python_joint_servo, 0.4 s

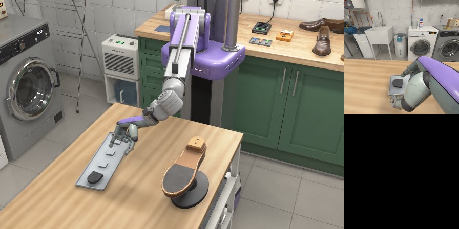R joints -25 88 194 -52 -79 138, 795 171 1020, 64 -3 -77, -5 -100 0, 30, tips 15 14 122, 15 81 123, 6 36 87, -9 32 78, -18 32 70. Torso joints 686. Base. Camera 1556 879 1844, -69 -45 -56, -54 84 -1
arm.servo_j([-0.440, 1.540, 0.194, -0.901, -1.378, 2.409])
arm.gripper.move(0.030)
arm.move_thumb(0.015, 0.014, 0.122)
arm.move_index(0.015, 0.081, 0.123)
arm.move_middle(0.006, 0.036, 0.087)
arm.move_ring(-0.009, 0.032, 0.078)
arm.move_little(-0.018, 0.032, 0.070)
torso.move(0.686)
base.move(0.000, 0.000, 0.000)

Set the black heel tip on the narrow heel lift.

arm.servo_j([-0.359, 1.432, 0.203, -0.909, -1.345, 2.495])
arm.move_middle(0.006, 0.036, 0.086)
arm.move_ring(-0.009, 0.031, 0.078)
arm.move_little(-0.018, 0.032, 0.071)
